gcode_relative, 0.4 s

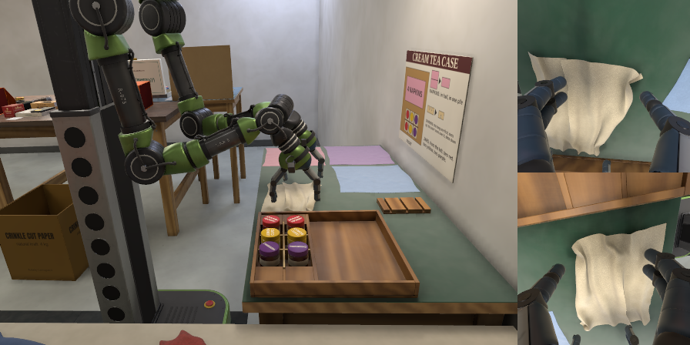R 517 -149 50, 0 -1 -100, -100 7 0, 107, tips 0 -63 146, 12 62 147, -12 61 146. L 549 24 50, 0 0 -100, 100 5 0, 100, tips 0 59 145, 12 -57 146, -12 -58 147. Base. Camera 481 -1097 487, -7 93 -35, 100 5 -5

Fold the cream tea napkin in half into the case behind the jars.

T1 G91 G1 X-27.6 Y-0.4 Z-1.4 A0.0 B0.0 C0.0 S72.1
T1 M100 (thumb) 0.0 19.4 0.0
T1 M100 (index) 0.0 -19.3 0.0
T1 M100 (middle) 0.0 -18.4 0.0
T2 G91 G1 X-31.3 Y0.1 Z-1.5 A0.0 B0.0 C0.0 S64.8
T2 M100 (thumb) 0.0 -17.7 0.1
T2 M100 (index) 0.0 17.5 0.0
T2 M100 (middle) 0.0 19.2 0.3
